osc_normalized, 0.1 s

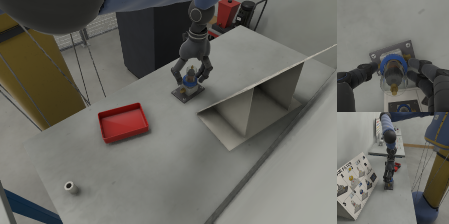R 661 194 76, 0 0 -100, 64 77 0, 64, tips 0 -44 176, 15 42 178, -15 42 178. Camera 854 -369 590, -28 56 -78, 87 49 4

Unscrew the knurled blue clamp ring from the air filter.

[0.000, 0.000, 0.000, 0.000, 0.000, 0.000, 0.28, 0.000, 0.016, 0.000, 0.000, -0.017, 0.000, 0.000, -0.016, 0.000]
